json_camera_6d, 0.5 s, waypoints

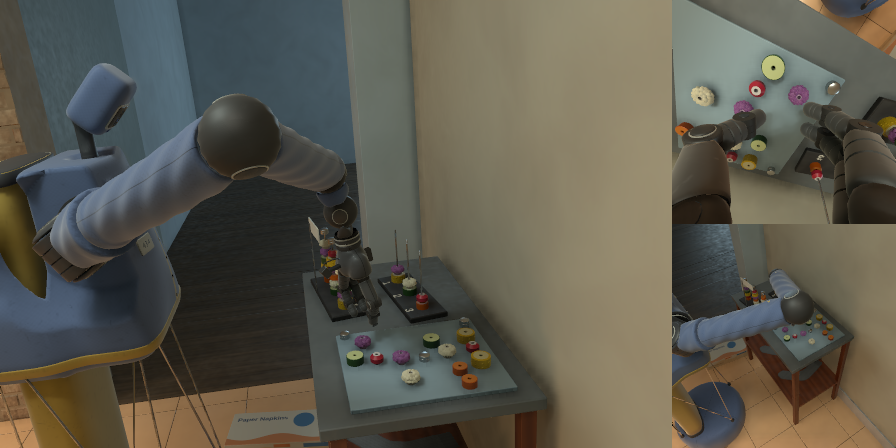R 70 211 1331, 23 91 35, -43 -23 87, 47, tips 0 -36 177, 15 34 179, -15 34 178. Base. Camera 736, -9 -95 -31
{"arm": {"position": [0.070, 0.211, 1.331], "rotation": [-0.872, 0.349, -0.344, -0.434, -0.227, 0.872], "gripper": 0.047, "thumb": [0.000, -0.036, 0.177], "index": [0.015, 0.034, 0.179], "middle": [-0.015, 0.034, 0.178]}, "base": [0.000, 0.000, 0.000]}

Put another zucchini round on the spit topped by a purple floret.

{"arm": {"position": [0.040, 0.256, 1.298], "rotation": [-0.850, 0.356, -0.388, -0.479, -0.214, 0.852], "gripper": 0.047, "thumb": [0.000, -0.036, 0.177], "index": [0.015, 0.035, 0.178], "middle": [-0.015, 0.034, 0.178]}, "base": [0.000, 0.000, 0.000]}
